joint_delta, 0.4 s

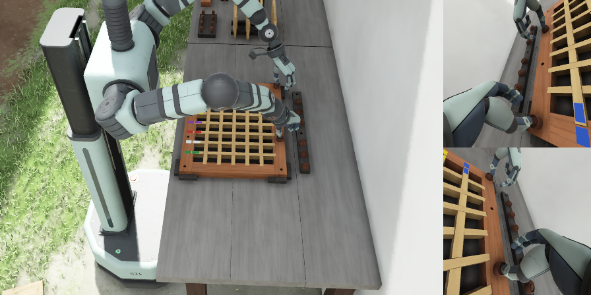R joints 119 8 36 94 13 1 -41, 550 -11 54, -1 0 -100, 76 65 0, 33, tips 12 16 104, 20 62 105, 5 62 105, -8 34 55. L joints 129 20 -3 97 -21 -9 -52, 551 227 55, 0 0 -100, -77 64 0, 32, tips 12 -17 104, 20 -62 106, 5 -61 105, -8 -34 56. Torso joints 636. Base. Camera 369 -1045 1160, -2 65 -76, 100 4 1

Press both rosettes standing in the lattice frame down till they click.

R512530486565485547489494t503506501i500500500m500500500r500500499 L514526473544482523461499t503500501i500499500m500500500r500500500 B500500500
